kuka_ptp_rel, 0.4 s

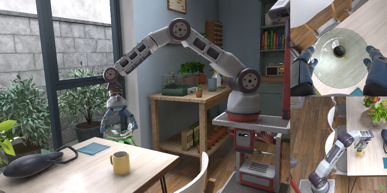R joints 47 47 81 27 59 -26, 792 -405 209, 25 31 -92, 79 -61 1, 126, tips 18 -70 147, 18 78 144, -18 76 142, -18 -68 146. Torso joints 412. Camera 1528 298 513, -79 -59 -16, -59 81 -5

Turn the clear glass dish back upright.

END
